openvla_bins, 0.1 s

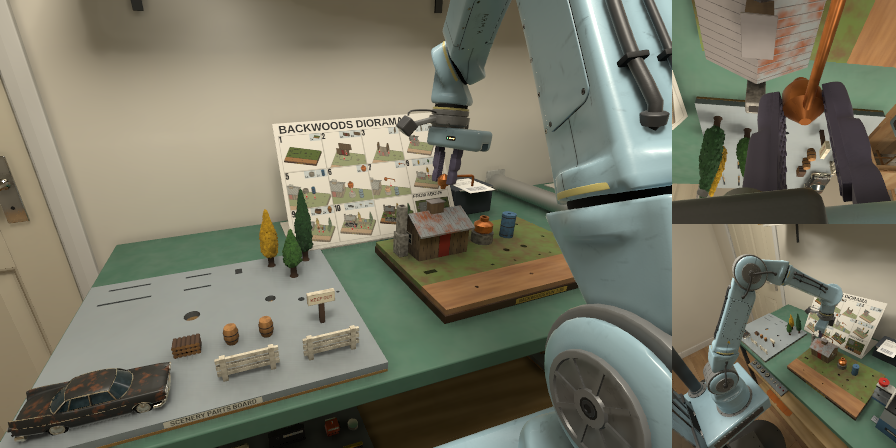R 193 -91 670, -8 95 30, 62 28 -73, 21. Base. Camera 370, -3 -92 -39

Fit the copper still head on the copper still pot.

144 129 137 128 128 128 58 128 128 128
